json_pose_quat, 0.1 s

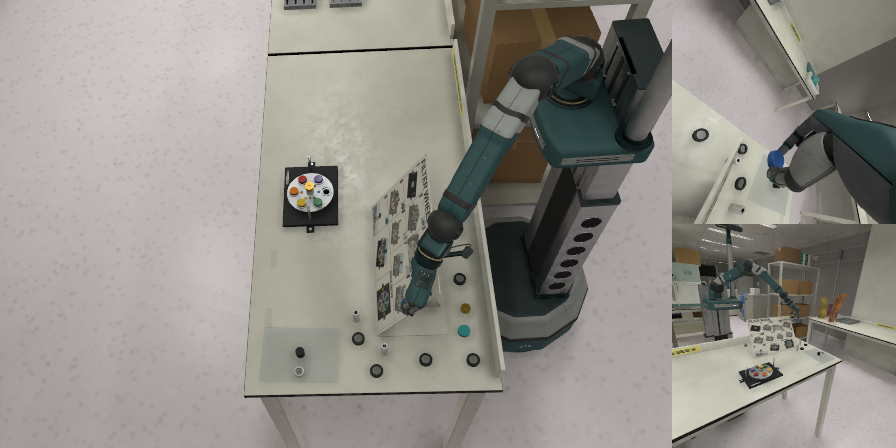R 531 523 1150, 30 -11 -95, 31 95 -2, 12, tips 15 28 124, 15 66 125, 7 45 63. Base. Camera 649 1154 2565, 3 -52 -85, -100 4 -6
{"arm": {"position": [0.531, 0.523, 1.150], "rotation": [0.159, 0.155, 0.974, -0.033], "gripper": 0.012, "thumb": [0.015, 0.028, 0.124], "index": [0.015, 0.066, 0.125], "middle": [0.007, 0.045, 0.063]}, "base": [0.000, 0.000, 0.000]}

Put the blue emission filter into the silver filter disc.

{"arm": {"position": [0.558, 0.474, 1.140], "rotation": [0.158, 0.193, 0.968, -0.040], "gripper": 0.000, "thumb": [0.016, 0.037, 0.121], "index": [0.016, 0.057, 0.123], "middle": [0.007, 0.044, 0.063]}}
